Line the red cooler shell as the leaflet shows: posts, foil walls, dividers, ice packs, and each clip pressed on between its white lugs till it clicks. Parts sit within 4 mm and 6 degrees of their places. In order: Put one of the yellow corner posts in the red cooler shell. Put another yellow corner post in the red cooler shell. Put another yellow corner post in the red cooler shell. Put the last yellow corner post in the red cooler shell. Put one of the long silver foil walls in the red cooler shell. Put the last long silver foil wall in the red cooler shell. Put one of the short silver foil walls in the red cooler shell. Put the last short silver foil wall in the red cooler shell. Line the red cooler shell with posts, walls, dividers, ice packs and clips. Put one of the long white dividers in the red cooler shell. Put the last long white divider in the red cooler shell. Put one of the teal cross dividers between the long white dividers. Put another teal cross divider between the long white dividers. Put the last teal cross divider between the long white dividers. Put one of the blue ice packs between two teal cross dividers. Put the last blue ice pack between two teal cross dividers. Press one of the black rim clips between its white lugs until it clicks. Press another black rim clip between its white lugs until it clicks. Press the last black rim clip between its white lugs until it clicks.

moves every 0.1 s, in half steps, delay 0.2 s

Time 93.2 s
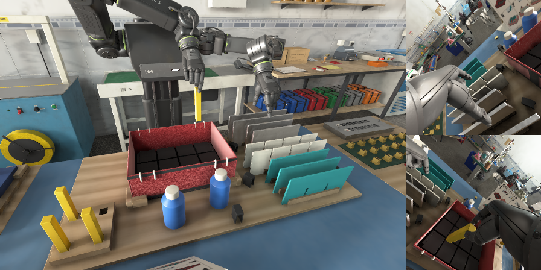C532 R498551407502600504528504404006t513525604i513551606m506538553r492534548l482534543e418481412 L551568405500600500472500596061t513511603i513411604m505463562r492466556l482467550e579533494

R526526535e538536488
R512524518e522538483
R503518508
hold
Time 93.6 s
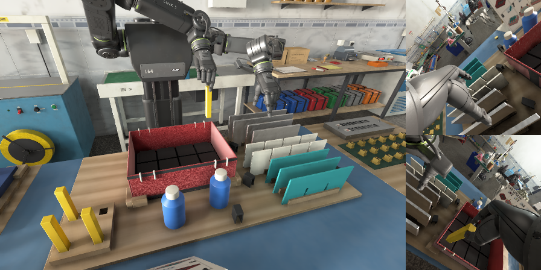C532 R506554415502600505527504404006t513525604i513551606m506538553r492534548l482534543e429484414 L551568405500600500472500596061t513511603i513411604m505463562r492466556l482467550e579533494

hold
hold
R497498503
hold
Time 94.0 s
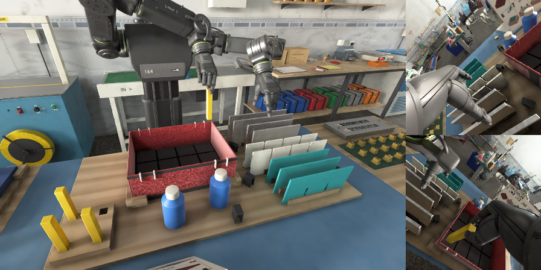C532 R507555416503600505528505404006t513525604i513551606m506538553r492534548l482534543e430487413 L551568405500600500472500596061t513511603i513411604m505463562r492466556l482467550e579533494

hold
L495496502
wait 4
Rt502513496i503486495r500501499l501499501
hold
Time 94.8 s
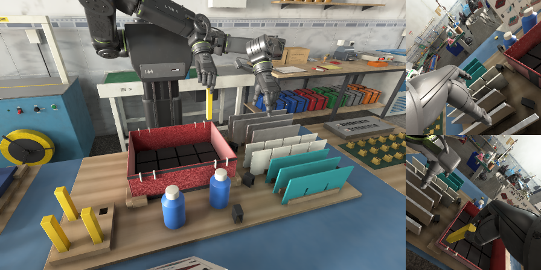C532 R507555416503600505528505404006t513525604i513551606m506538553r492534548l482534543e430487413 L551568405500600500472500596061t513511603i513411604m505463562r492466556l482467550e579533494

hold
Rl501499501
hold
Rl501499501
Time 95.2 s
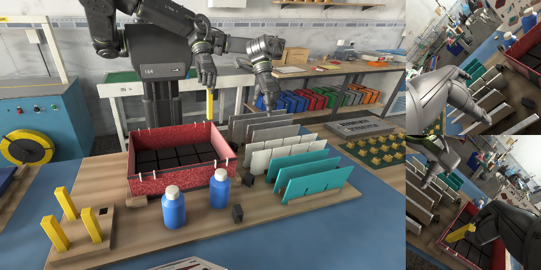C532 R507555416503600505528505404006t513525604i515551606m506538553r492535547l483533544e430487413 L551568405500600500472500596061t513511603i513411604m505463562r492466556l482467550e579533494

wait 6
R495498502
hold
hold
hold
hold
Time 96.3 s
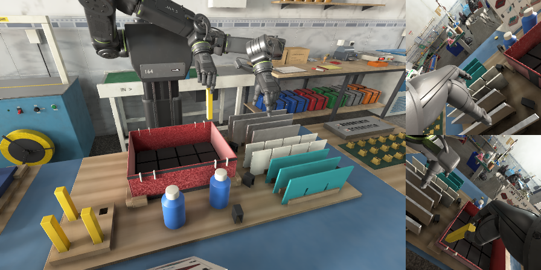C532 R506555416503600505528505404006t513525604i515551606m506538553r492535547l483532545e430487413 L551568405500600500472500596061t513511603i513411604m505463562r492466556l482467550e579533494

R498538504497504501500e516538483
R498576506495506502500e531570472
R500602511495506502500e542586472
R503604514e538584477
R504590515e532572486
